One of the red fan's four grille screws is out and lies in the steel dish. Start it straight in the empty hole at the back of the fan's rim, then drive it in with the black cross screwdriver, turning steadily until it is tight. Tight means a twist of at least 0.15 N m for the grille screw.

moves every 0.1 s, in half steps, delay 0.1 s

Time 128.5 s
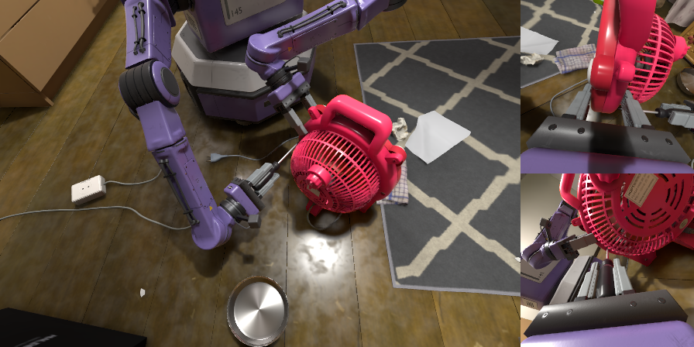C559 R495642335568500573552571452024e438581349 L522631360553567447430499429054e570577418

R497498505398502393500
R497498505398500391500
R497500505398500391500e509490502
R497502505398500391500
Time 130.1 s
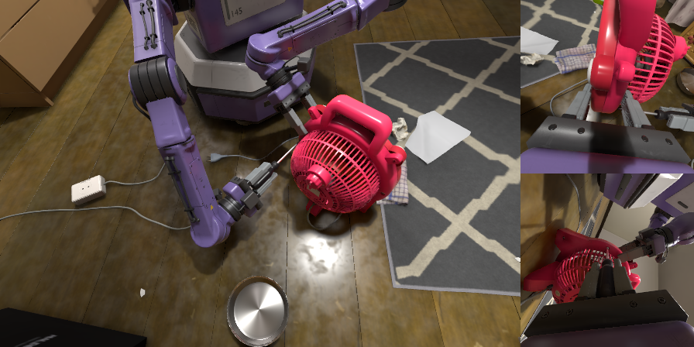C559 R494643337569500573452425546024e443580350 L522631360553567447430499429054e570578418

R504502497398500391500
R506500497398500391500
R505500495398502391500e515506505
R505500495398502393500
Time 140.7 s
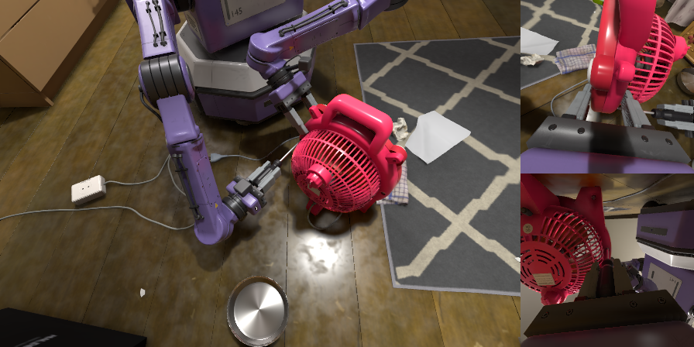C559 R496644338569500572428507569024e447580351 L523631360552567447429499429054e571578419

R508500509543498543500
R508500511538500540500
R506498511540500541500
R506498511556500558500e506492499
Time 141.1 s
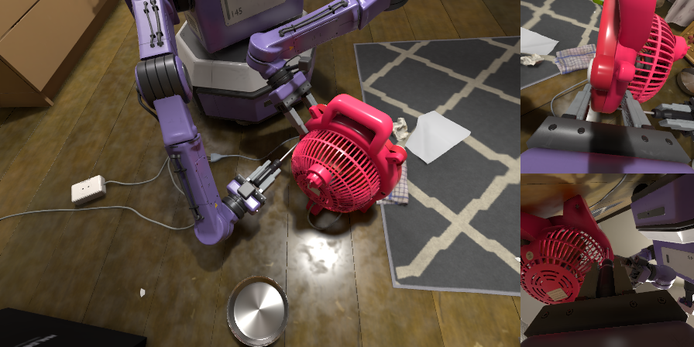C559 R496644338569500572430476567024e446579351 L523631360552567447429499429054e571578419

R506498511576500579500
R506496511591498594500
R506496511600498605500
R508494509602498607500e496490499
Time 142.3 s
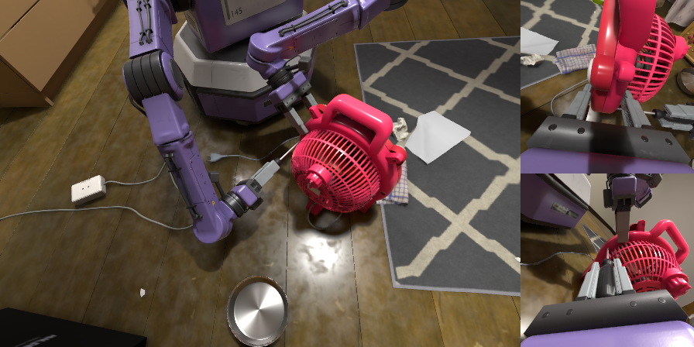C559 R496642339569501573546422457024e442577349 L523631360552567447430499429054e571578419

R509498506541498543500
R509500506538500540500
R509500506538498538500
R509500506538500538500
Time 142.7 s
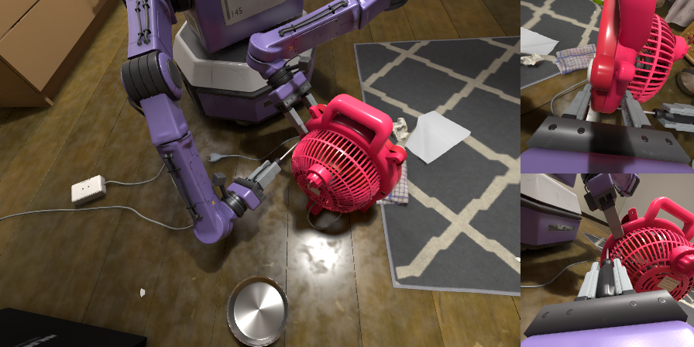C559 R496641338568501573561445443024e441577349 L523631360552567447430499429054e571578419

R509500506538500538500
R509500506536500538500
R509500506536500538500
R509500506536500538500e510498500
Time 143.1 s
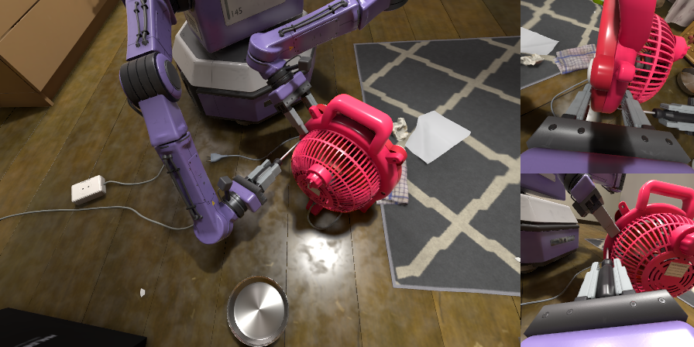C559 R496641338569500573569468435024e441577349 L523631360552567447430499429054e571578419

R509500506536500538500
R509500506536498538500
R509500506536498538500
R509500506535500536500
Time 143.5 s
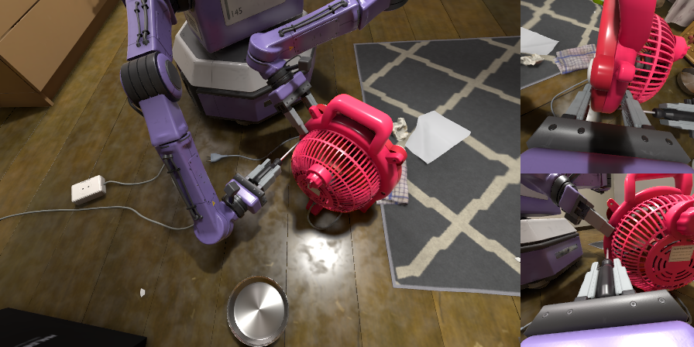C559 R496641338568501573573493432024e441577349 L523631360552567447430499429054e571578419

R509502506537500536500
R509500506538500538500
R509500506540498541500
R511500506556498558500
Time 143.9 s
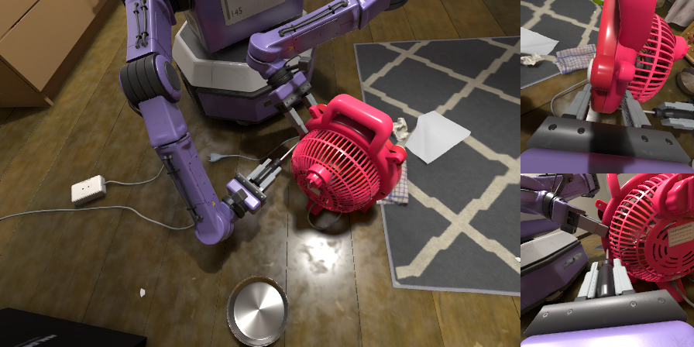C559 R497642338569500573571519433024e440578349 L523631360552567447430499429054e571578419

R511502506574498577500e509502502
R511504506591500594500
R511504506596500600500
R511504506584500588500
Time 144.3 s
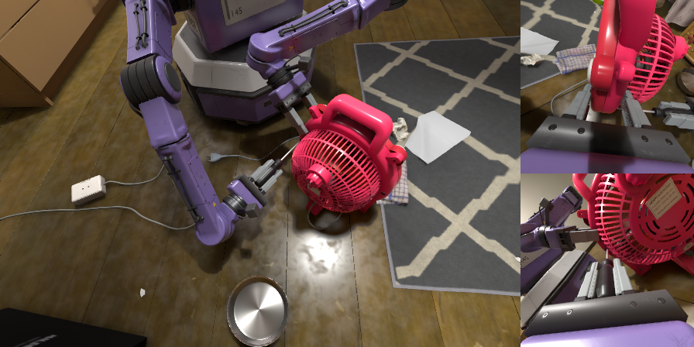C559 R497642337569500573555566448024e440579349 L523631360552567447430499429054e571578418

R509504506566498569500
R509502506551498551500
R509502506541500543500
R508502509538500540500
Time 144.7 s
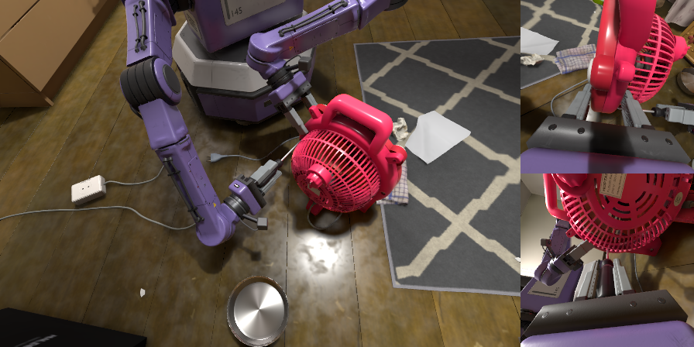C559 R497642337569500573526594476024e439580349 L523631360552567447430499429054e571577419

R508502509535500536500
R500500500495500495500 L500500500
hold
hold
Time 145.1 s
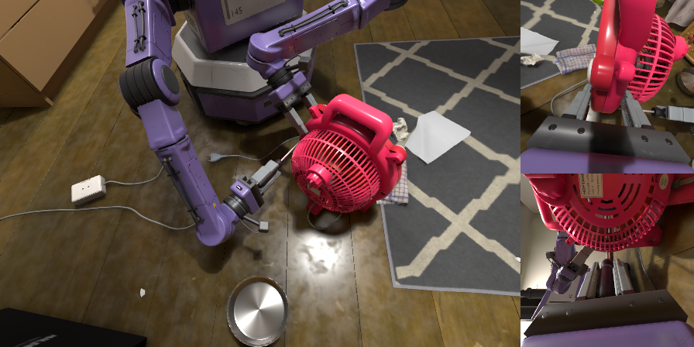C559 R497642337569500573516598486024e439580349 L523631360552567447430499429054e571577419

hold
hold
hold
hold
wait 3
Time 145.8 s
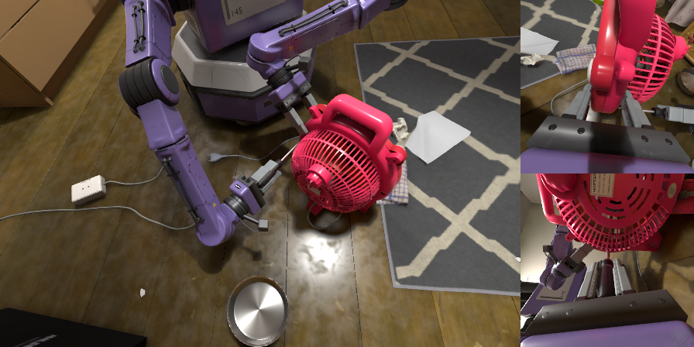C559 R497642337569500573521596480024e438580349 L523631360552567447430499429054e571577419

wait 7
R495500495
R490500490495500495500
R488500488475500474500
R490498492451500448500e502502502
R493496497431500426500
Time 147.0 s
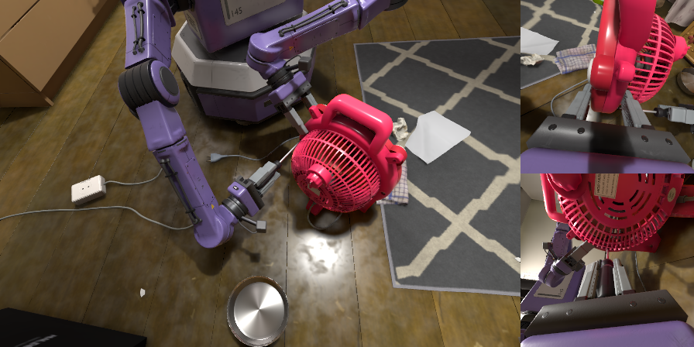C559 R496642336569500573530591471024e438581349 L523631360552567447430499429054e571577419

R496496503419500416500
R499496504416500410500
R499496504414500411500
R498496502413500409500e504492499
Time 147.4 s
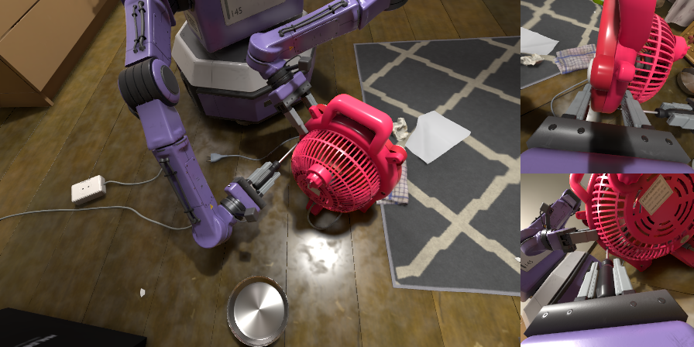C559 R495642336569500573560557444024e438580349 L523631360552567447430499429054e571577419

R496496503413500409500
R497498505413500409500
R497500505418500412500
R501500506439500434500
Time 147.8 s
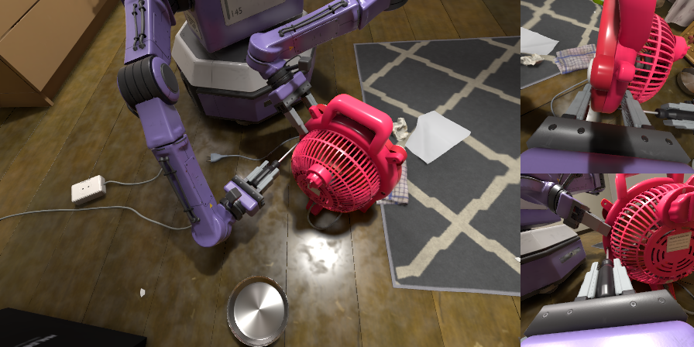C559 R495642337569500573573495432024e439579349 L523631360552567447430499429054e571577419

R503500507
R510500512e515490501
R513500516498500498500
R515500513521500523500
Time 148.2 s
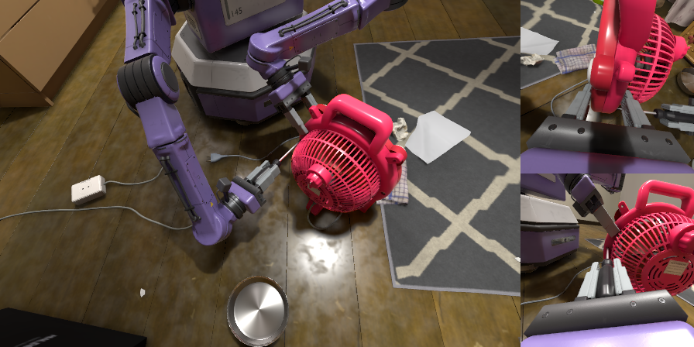C559 R496642338569500573568465436024e439578349 L523631360552567447430499429054e571578419

R510498508546500548500
R509500504566500569500
R509500504572500576500
R509500504558500558500
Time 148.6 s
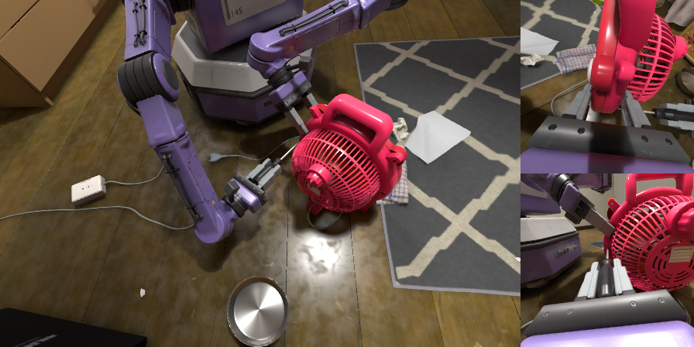C559 R497642338569500573573502431024e439577349 L523631361552567447429499429054e571578419

R507500505536500538500
hold
R507500505
hold
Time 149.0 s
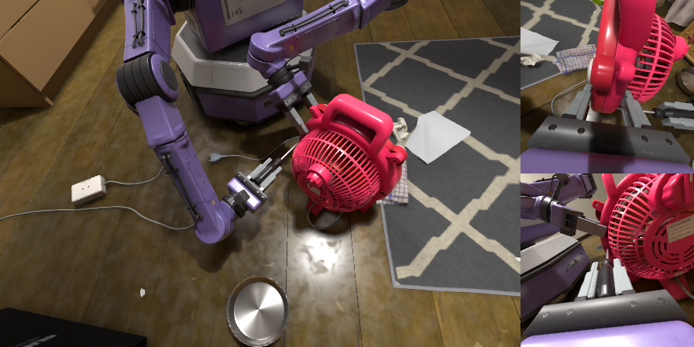C559 R497641338569501573571523433024e439578349 L523631361552567447429499429054e571578419

hold
R507502505502500502500
Re513500502
hold
hold
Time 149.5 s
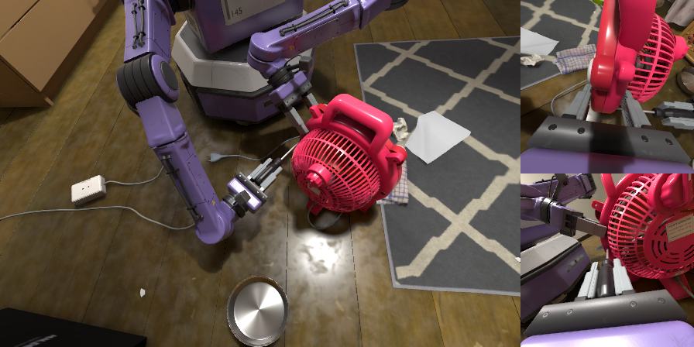C559 R497642338569500573571524433024e439578349 L523631361552567447429499429054e571578419

hold
hold
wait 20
R497500496 L498500498500498500516
R488500488
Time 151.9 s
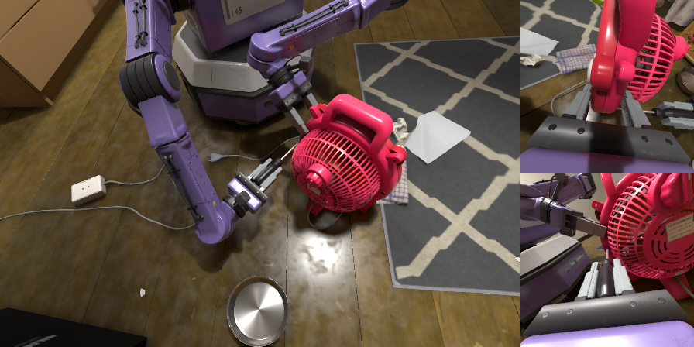C559 R497642338569500573571524433024e440578349 L523631361552567447429499429054e571577419

R479500477
R470496473498500498500 L498496502
R463488487490500488500 L486482513500500500500
R454476505477500476500 L472466526500502500500
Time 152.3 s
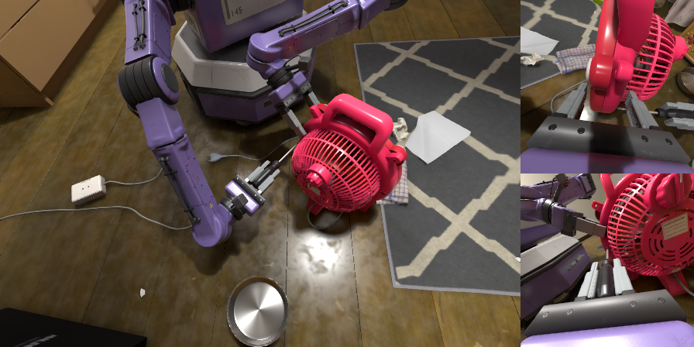C559 R495642336569500573571524433024e438579349 L523631360553567447430499429070e571577418

R449462530467500464500 L456454535503514495500
R446452547461500459500e478406494 L448450535506526489500e486468489
R445446562459500457500 L446456525503542485500e490464492
R445444565459500457500 L448464514499552484500
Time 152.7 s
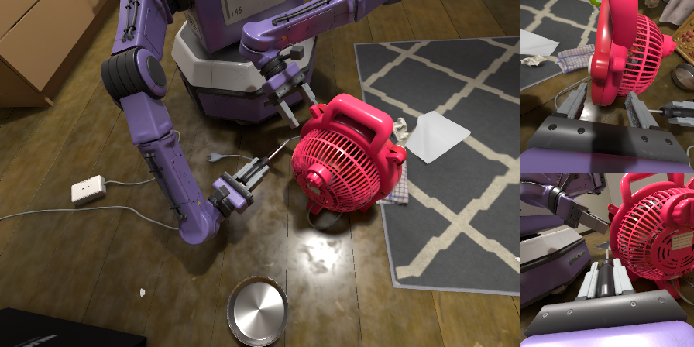C559 R488637338569500572572504431024e434572348 L518626364551566445426501433070e569573417

R448446567459500457500 L454474503489562486500
R453450562459500457500 L459480498481566487500
R461458552459498457500 L462484495474570491500
R471468538461498459500e496452511 L462486495472572493500
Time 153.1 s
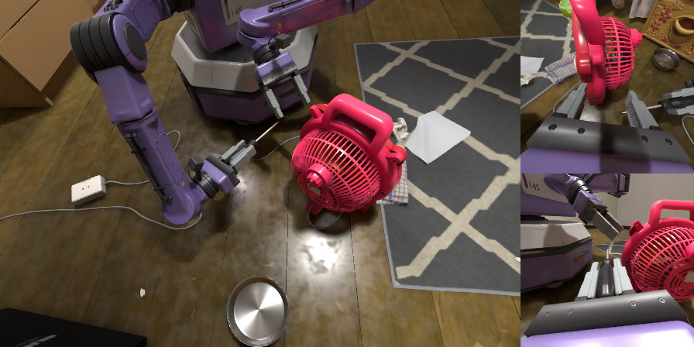C559 R480629348570500572569474433024e432557349 L510621366538561430410506457070e570570418

R480480524472498469500 L462486495473574495500
L463488497475574497500
L462488501481574496500
L462492505489576494500
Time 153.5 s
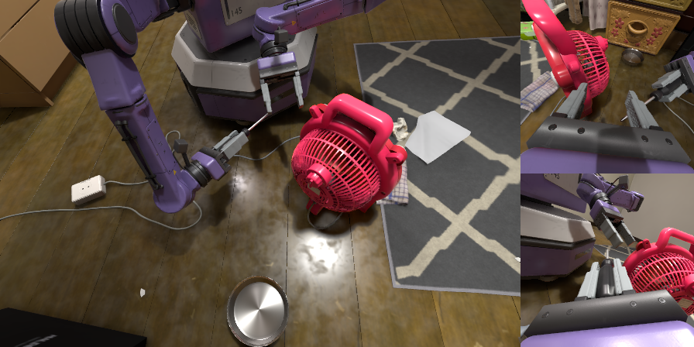C559 R476625353569500572563451440024e431551350 L505619365510548413400506492070e580574424

L461494508498574492500
L463496509508572488500
L463498511520568488500
L463498511532564486500
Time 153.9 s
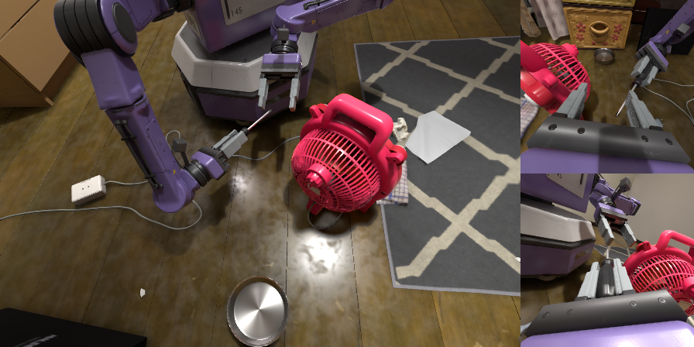C559 R476625353569500572562449440024e431551350 L499618365478546414405510530070e590575434

L465502511540554486500
L465504507546546487500
L463514499543536492500
L464524491537526493500
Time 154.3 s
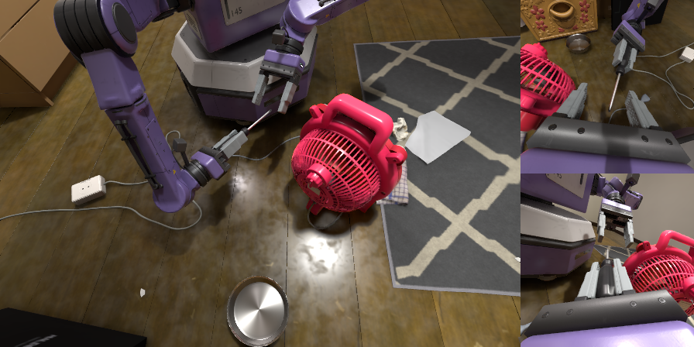C559 R476625353569500572562450440024e431551350 L494619367459562433419509558070e591565435

L462536481526516497500
L463544477516510499500
L469542475
L475536478504502499500
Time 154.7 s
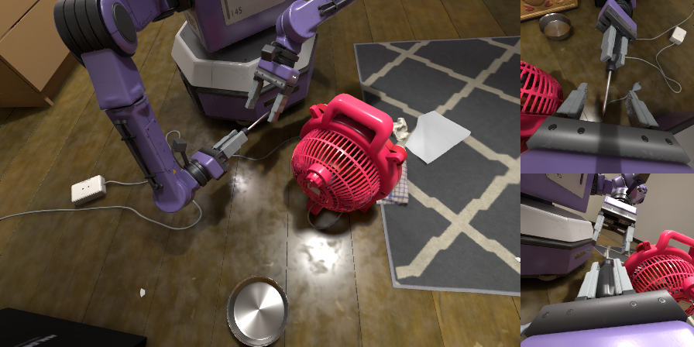C559 R476625353569500572562450440024e431551350 L488623365454573450427501568070e585559429

L485524487
hold
hold
hold
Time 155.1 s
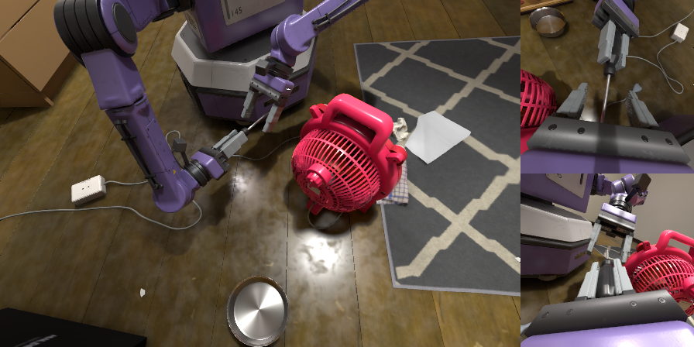C559 R476625353569500572562450440024e431551350 L485628362454574452428500569070e581562426

hold
L500500500500500500460
L500500500500500500460
L500500500500500500460
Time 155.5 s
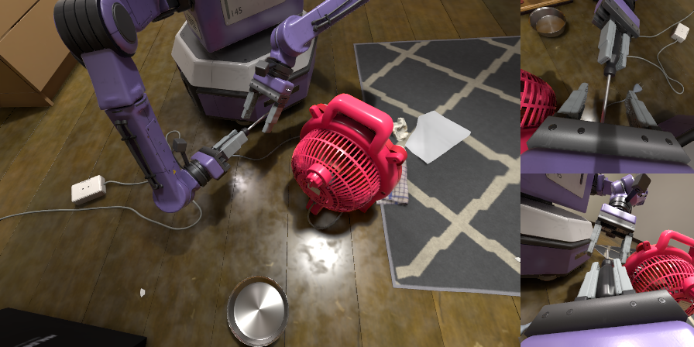C559 R476625353569500572562450440024e431551350 L485628362454574451428500569052e581562426

L500500500500500500464
hold
hold
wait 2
R502500500498502500521
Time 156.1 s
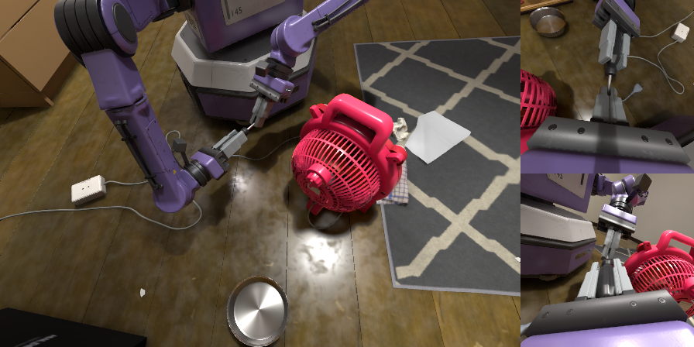C559 R476625353568500573563450441024e431551350 L485628362454574451428500569004e581562426

hold
hold
hold
hold
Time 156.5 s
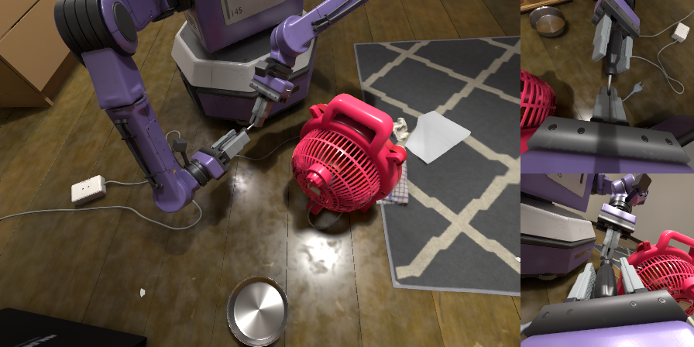C559 R476625353569500572562449441045e431551350 L485628362454575452428500569004e581562426

hold
R500500500499502504500
R498500498496504513500
R497500496491506528500 L500498500
R497500494488510543500
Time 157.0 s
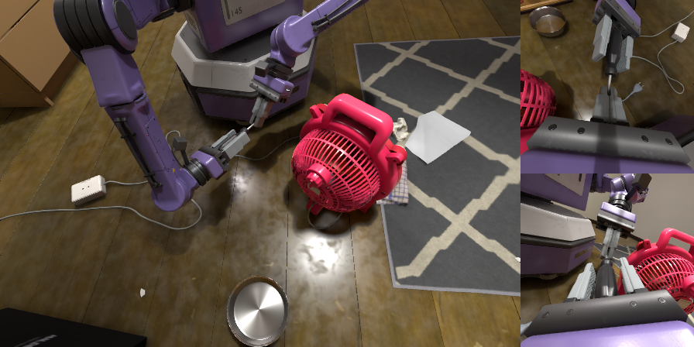C559 R476626353570503572563451440045e432550351 L485628362454575452428500569004e581562426

R496502491482512554500e565420541
R494502489481514563500e577416550
R490504488480516565500e585418559
R488502488478516565500e586424567
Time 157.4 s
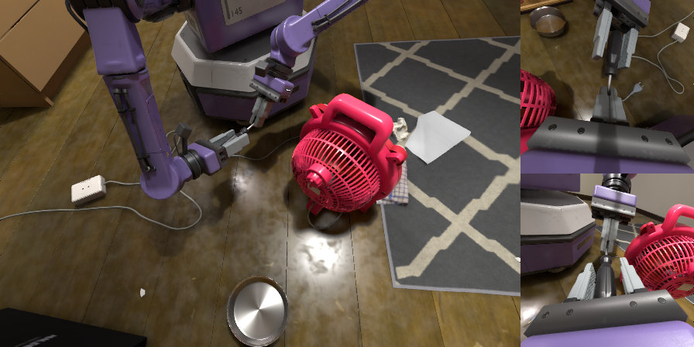C559 R476626351570528566571464440045e439539355 L485628362454575452428500569004e581562426

R488502488478516565500e587432573
R486500489478516565500e588442579
R486500489480516563500e589454581
R486500489481514559500
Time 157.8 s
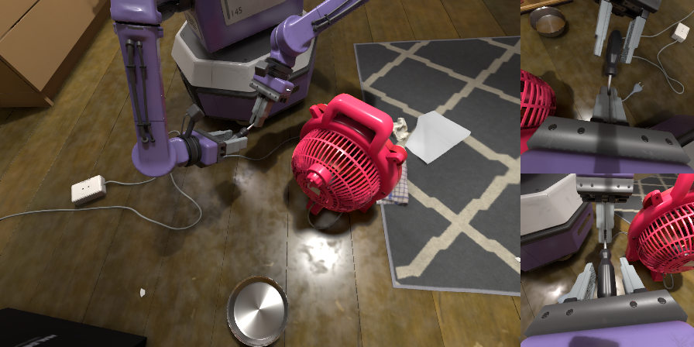C559 R474626350560557556575483436045e452528366 L485628362454575452428500569004e581562426

R488500488484512552500
R490498490488510541500
R493498495491506528500e530486537
R495498497
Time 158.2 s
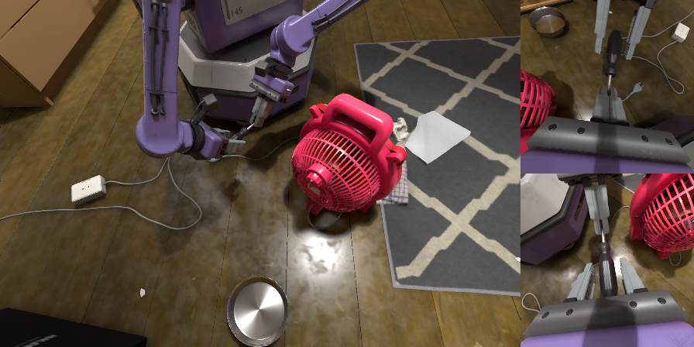C559 R472626348546576546573497432045e464524377 L485628362454575452428500569004e581562426

hold
hold
hold
hold
R500500500500500500460
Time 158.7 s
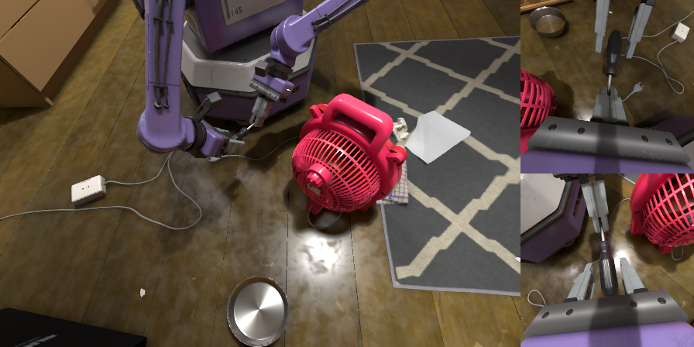C559 R471626348543579545573499432045e465523379 L485628362454575452428500569004e581562426

R500500500500500500460
R500500500500500500463
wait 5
L500500500500500500526
hold
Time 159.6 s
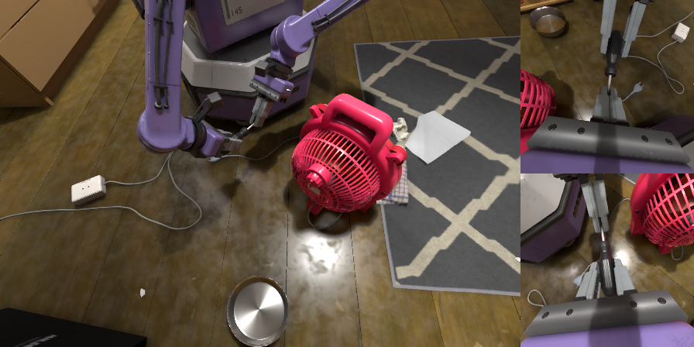C559 R471626348543579545573499432027e465523379 L485628362454575452428500569004e581562426

hold
hold
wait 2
L505490507
L518472517
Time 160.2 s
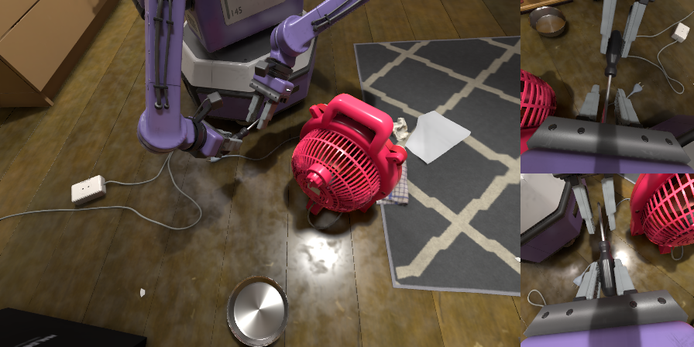C559 R471626348543579545573499432027e465523379 L485628362454575452428500569030e581562426

Re481490497 L523464522
Re447476488 L518470517
Re411464480
Re385460473 L503492506
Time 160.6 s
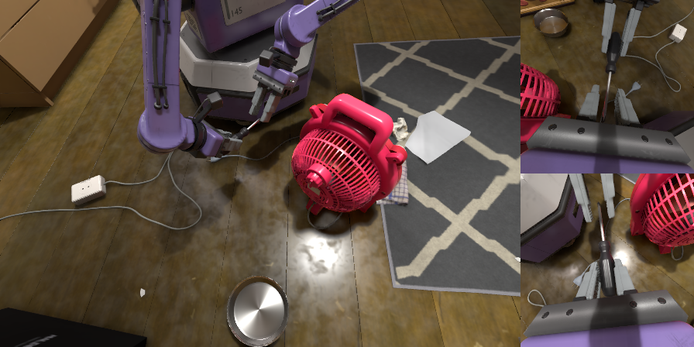C559 R471626348543579545573499432027e463522378 L488624365454574452427500569030e584559429

Re372466472
Re366476473
R502498500e364488473 L500500500
Re365500475
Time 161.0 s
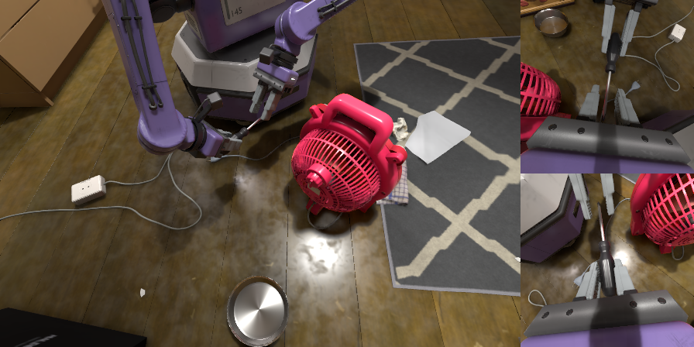C559 R471626348543579545573500432027e445516374 L488623365454575452428500569030e585559429

Re365512477
Re370524478
Re372534482
R501500494496506503500e400528491 L521482512
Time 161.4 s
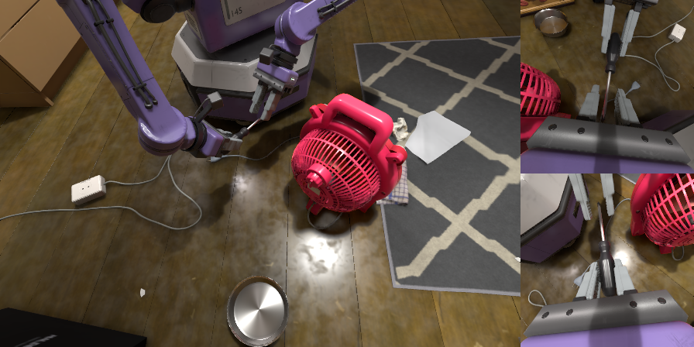C559 R471626348543579545573499432027e425517370 L488623365454575452428500569030e585559429

R498504488493516507500 L552454535
R496510478487530517500 L586430557
R494514471480542524500 L607418571
R491520463475554529500 L614420574
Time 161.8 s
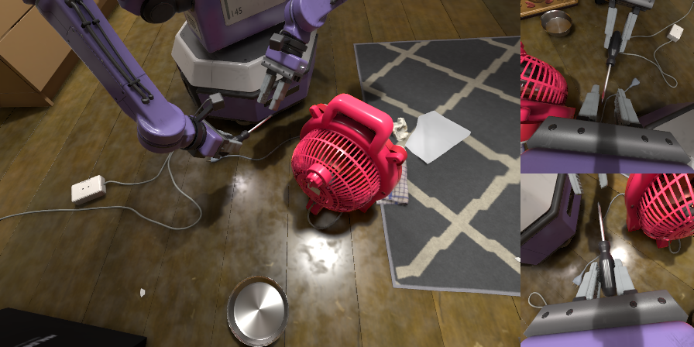C559 R471627346543582538566500425027e414520370 L496617370454574451427500569030e589556435

R488520458474558534500 L611426570500500500500
R485522456472562536500 L595438561
R485522454472562536500 L577452548
R483522454473562538500 L551468533
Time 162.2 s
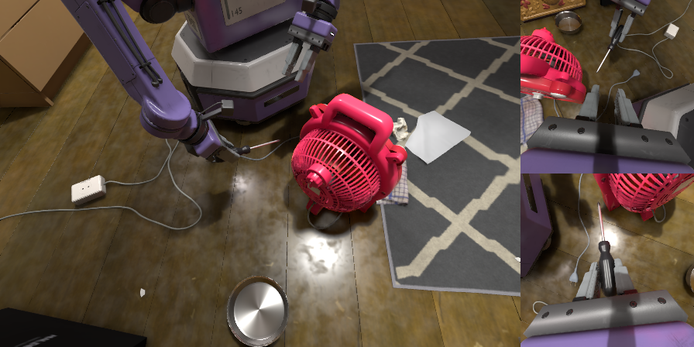C559 R469631339534593511538498407027e425512376 L513605381454574451427501568030e602551461

R481522453473560538500 L530482519
R481522453473560538500
R480524449473560538500
R479526445472562536500e645526535
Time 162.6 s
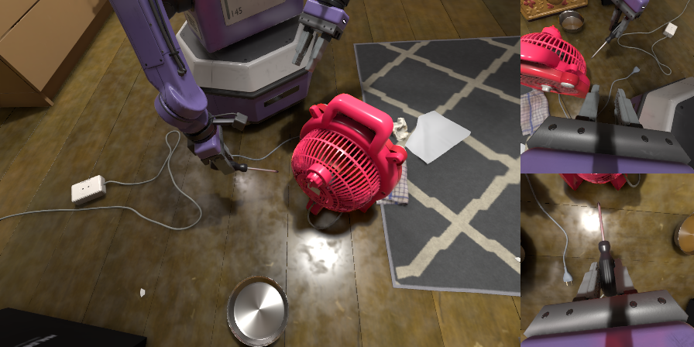C559 R467634332515598490508489401027e445510382 L517603384454574451427500569030e604551466

R476530439472562532500e642544530
R479532433472560522500
R482538428473556507500
R489542431476550490500
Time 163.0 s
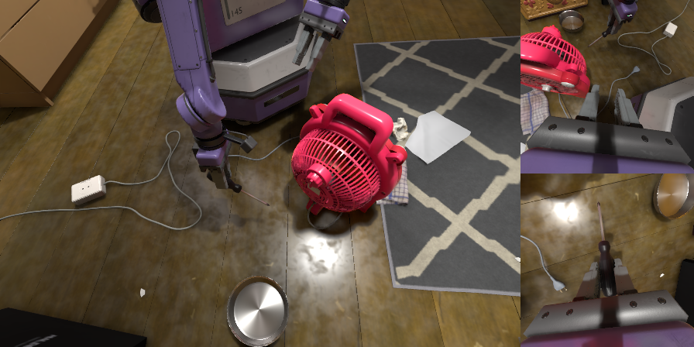C559 R464638324497597476483476404027e461515385 L517603384454575451427500569030e604551466

R499544441482544471500
R511546463491536455500
R524542489499528441500
R538540515506522434500
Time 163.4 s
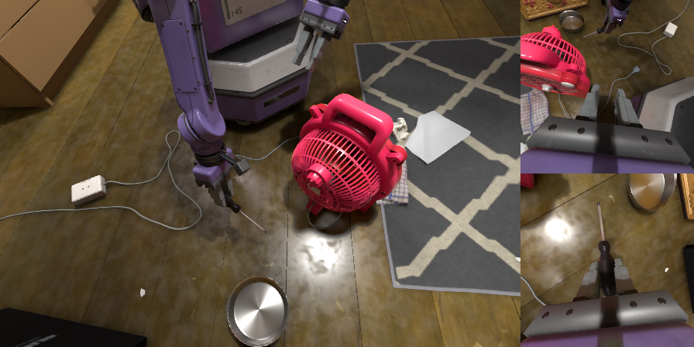C559 R464645315504595468458473414027e460521377 L517603384454574451427500569030e604551466

R550534535511518429500
R556530546512518426500
R559528552512522426500
R557526552509528431500
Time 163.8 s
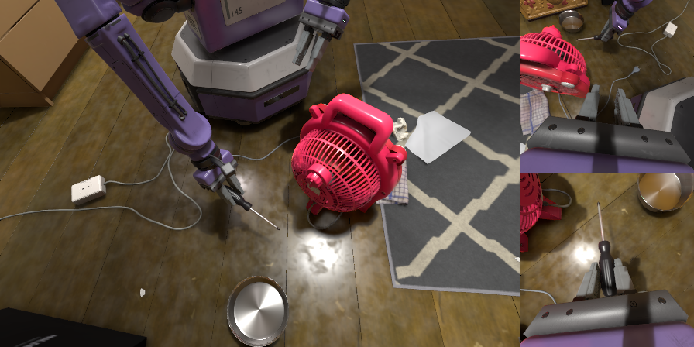C559 R471652321537588471442498419027e415531360 L517603384454574451427500569030e604551466

R554524549508536435500
R547524544504546444500e343684518
R538522538499556453500
R528520529496564466500
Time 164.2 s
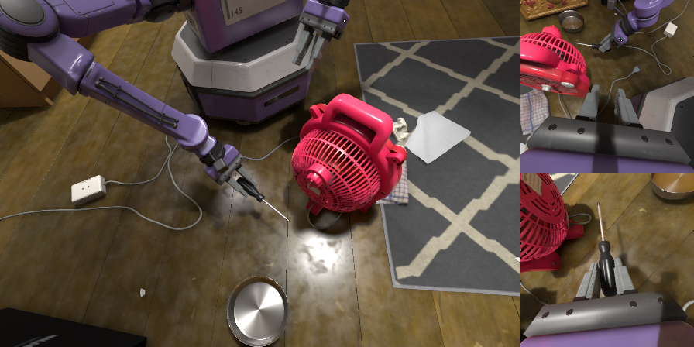C559 R480657329556575464429521433027e390557360 L517603384454574451427500569030e604551466

R523520526495570476500
R519518525495574487500
R519520527497574494500
R516522530501574504500
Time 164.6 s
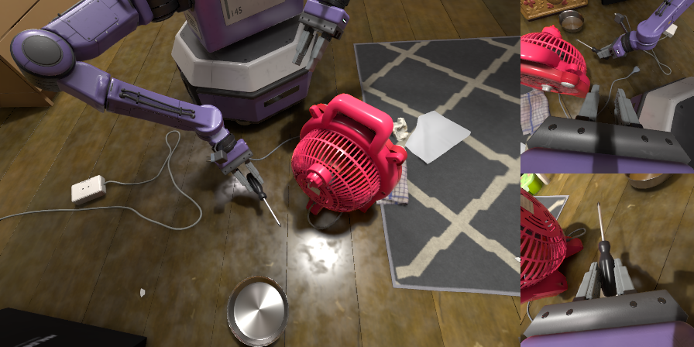C559 R482660332548570446413527458027e390568359 L517603384454575451427500569030e604551466

R512524530502574512500
R508524531506574519500
R504522532509572527500
R504524532514568530500
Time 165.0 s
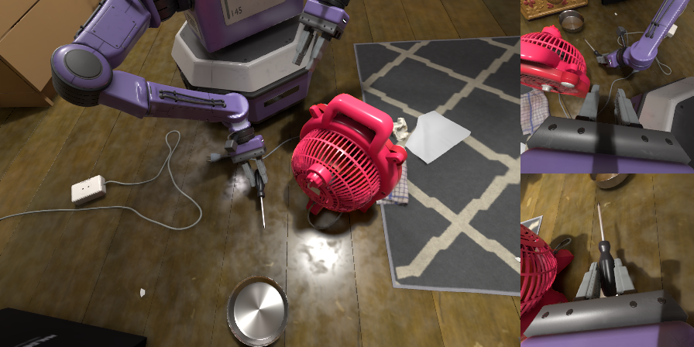C559 R484663336521572434403522494027e408572351 L517603384454575451427500569030e604551466

R504526534516562530500
R505534536515554528500
R507540535515544524500
R506546533512532518500
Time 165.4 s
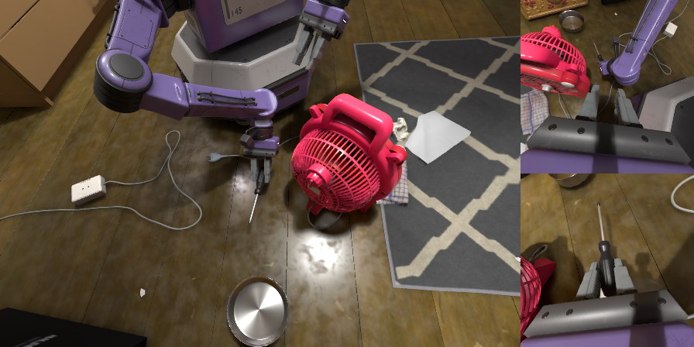C559 R485668341488577438404507527027e427575348 L517603384454575451427500569030e604551466

R507550527508520511500
R506546519
R504536511
R503522506
